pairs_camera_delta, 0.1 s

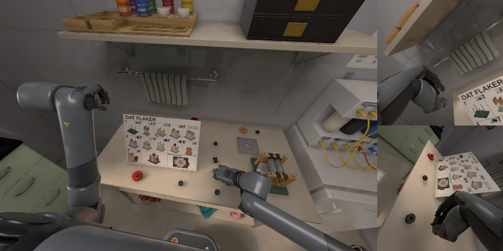R 161 262 640, 14 48 87, -84 -41 36, 23, tips 16 27 123, 25 66 125, 6 66 124, -14 43 56. L -345 -86 536, -5 40 92, 9 91 -39, 14, tips 16 -31 123, 25 -62 124, 6 -62 124, -13 -40 66. Base. Camera 737, 0 -68 -73

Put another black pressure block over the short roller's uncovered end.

R: position x=+49 y=-14 z=-17 rotation rx=+2.5 ry=+6.8 rz=+6.4 grip=-15 thumb thumb_x=+5 thumb_y=+33 thumb_z=-13 index index_x=-2 index_y=-19 index_z=-7 middle middle_x=+0 middle_y=-16 middle_z=-7 ring ring_x=+0 ring_y=-1 ring_z=+0 | L: position x=-1 y=+0 z=+0 grip=+1 thumb thumb_x=+0 thumb_y=+1 thumb_z=+0 index index_x=+0 index_y=+0 index_z=+0 middle middle_x=+0 middle_y=+0 middle_z=+0 ring ring_x=+0 ring_y=+0 ring_z=+0 | base forward=+0 left=+0 turn_left=+0.0
